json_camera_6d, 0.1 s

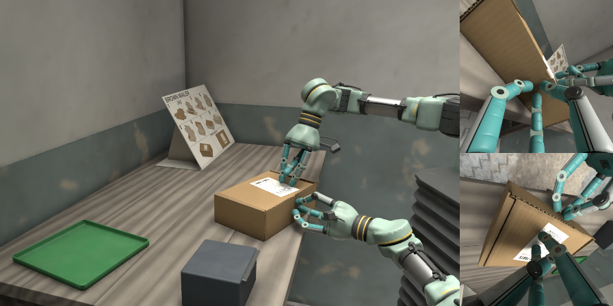R 166 68 1043, -32 95 5, -55 -14 -82, 27, tips 0 34 130, 13 5 154, -15 8 156. L 183 144 981, -76 -19 62, 0 -96 -28, 14, tips 0 15 147, 13 -7 146, -13 -7 146. Base. Camera 1286, 0 -96 -29
{"right": {"position": [0.166, 0.068, 1.043], "rotation": [0.769, 0.289, -0.570, -0.554, -0.144, -0.820], "gripper": 0.027, "thumb": [0.000, 0.034, 0.130], "index": [0.013, 0.005, 0.154], "middle": [-0.015, 0.008, 0.156]}, "left": {"position": [0.183, 0.144, 0.981], "rotation": [-0.647, 0.215, -0.732, 0.004, -0.959, -0.285], "gripper": 0.014, "thumb": [0.000, 0.015, 0.147], "index": [0.013, -0.007, 0.146], "middle": [-0.013, -0.007, 0.146]}, "base": [0.000, 0.000, 0.000]}

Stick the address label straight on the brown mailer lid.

{"right": {"position": [0.149, 0.049, 1.077], "rotation": [0.769, 0.292, -0.569, -0.554, -0.141, -0.821], "gripper": 0.025, "thumb": [0.000, 0.034, 0.130], "index": [0.011, 0.005, 0.154], "middle": [-0.014, 0.008, 0.156]}, "left": {"position": [0.183, 0.144, 0.982], "rotation": [-0.647, 0.215, -0.732, 0.004, -0.959, -0.285], "gripper": 0.015, "thumb": [0.000, 0.016, 0.147], "index": [0.014, -0.008, 0.146], "middle": [-0.014, -0.008, 0.147]}, "base": [0.000, 0.000, 0.001]}
